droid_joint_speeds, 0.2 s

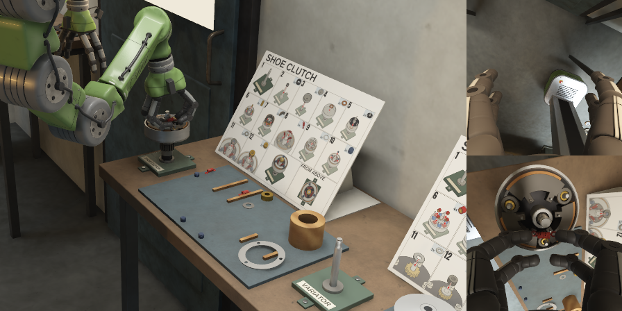R joints -31 4 31 86 114 145 158, 494 6 125, 20 -4 -98, 97 -16 21, 27, tips 19 -22 131, 18 21 131, -18 15 129, -18 -14 128. L joints 34 -11 78 46 61 -149 137, 442 438 168, 0 0 -100, 34 -94 0, 126, tips 18 74 147, 18 -74 147, -18 -74 147, -18 74 147. Torso joints 796. Base. Camera -272 -1279 762, 54 73 -43, 82 -57 5

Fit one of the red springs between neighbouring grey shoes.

[0.01, 0.02, -0.03, -0.01, 0.05, -0.03, -0.02, 0.90, 0.000, 0.000, 0.000, 0.000, 0.005, 0.001, 0.000, 0.006, 0.000, 0.000, 0.000, 0.000, 0.00, 0.00, 0.00, 0.00, 0.00, 0.00, 0.00, 0.00, 0.000, 0.000, 0.000, 0.000, 0.000, 0.000, 0.000, 0.000, 0.000, 0.000, 0.000, 0.000, 0.000, 0.000, 0.000, 0.00]
